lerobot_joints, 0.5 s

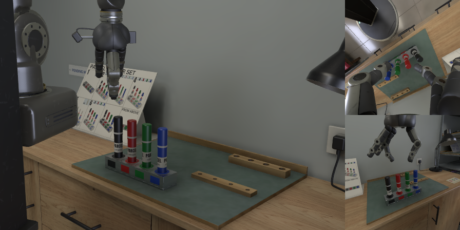R joints 7 -2 -5 138 -10 48 -56, 395 -58 284, 6 3 -100, 87 50 6, 60, tips 0 -42 176, 30 124 157, 0 41 178, -30 125 157. Torso joints 861. Base. Camera -653 -564 480, 93 29 -23, 31 -95 2
{"j1.pos": 6.9, "j2.pos": -2.4, "j3.pos": -4.6, "j4.pos": 138.3, "j5.pos": -9.6, "j6.pos": 48.0, "j7.pos": -56.1, "grip.pos": 39, "thumb_x.pos": 0.0, "thumb_y.pos": -42.4, "thumb_z.pos": 175.7, "index_x.pos": 30.3, "index_y.pos": 124.2, "index_z.pos": 157.4, "middle_x.pos": 0.0, "middle_y.pos": 40.6, "middle_z.pos": 178.1, "ring_x.pos": -30.3, "ring_y.pos": 124.6, "ring_z.pos": 156.9, "t1.pos": 860.6, "forward.pos": 0.0, "left.pos": 0.0, "turn_left.pos": 0.0}

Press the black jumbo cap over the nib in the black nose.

{"done": true}
